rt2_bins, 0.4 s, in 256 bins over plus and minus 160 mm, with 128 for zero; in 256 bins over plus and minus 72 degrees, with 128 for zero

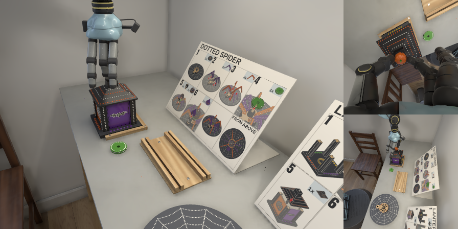R 768 264 206, 0 -1 -100, -79 -61 0, 30, tips 0 -28 176, 30 95 176, 0 25 178, -30 94 176. Base. Camera 316 -330 479, 69 51 -52, 61 -79 3

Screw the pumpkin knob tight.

0 129 128 127 128 128 200 192 128 127 128 128 141 121 128 129 128 128 141 121 128 128 128
